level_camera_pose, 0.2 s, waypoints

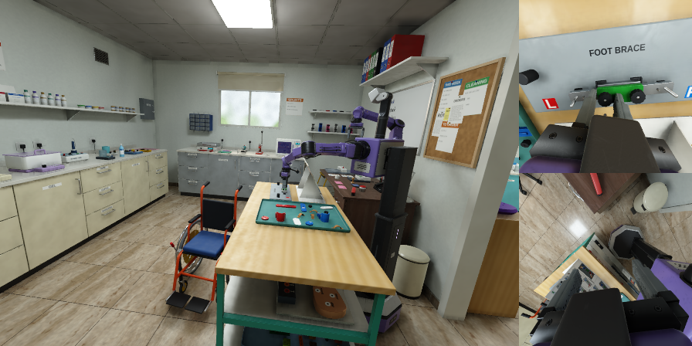R 814 62 1854, 0 100 0, 81 0 -59, 94. L 224 465 1641, 0 100 0, 37 0 93, 33. Base. Camera 523, 1 22 98, 100 -5 0
R703516713500600500581500441094 L556616660500600500537500593033 B500500500

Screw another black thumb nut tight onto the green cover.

R703515713 L556616660500600500570500572003
